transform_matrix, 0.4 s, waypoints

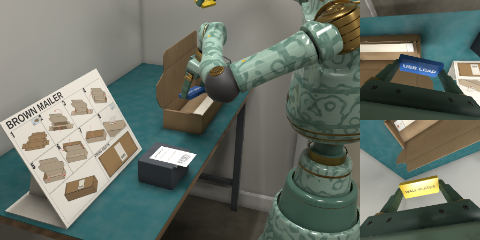R 475 -290 412, 55 -22 -81, 38 92 1, 89. L 460 19 171, 30 -13 -95, 41 91 0, 98. Base. Camera 220 1307 688, 20 -88 -43, -98 -22 1
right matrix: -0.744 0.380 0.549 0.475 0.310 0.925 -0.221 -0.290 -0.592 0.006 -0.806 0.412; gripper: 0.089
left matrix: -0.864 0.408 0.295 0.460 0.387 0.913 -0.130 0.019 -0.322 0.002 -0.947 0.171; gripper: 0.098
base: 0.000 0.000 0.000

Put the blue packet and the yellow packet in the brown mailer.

right matrix: -0.745 0.381 0.547 0.477 0.309 0.925 -0.223 -0.290 -0.591 0.003 -0.807 0.412; gripper: 0.078
left matrix: -0.862 0.416 0.290 0.461 0.394 0.909 -0.132 0.018 -0.318 0.000 -0.948 0.170; gripper: 0.088
base: -0.032 -0.013 -0.092
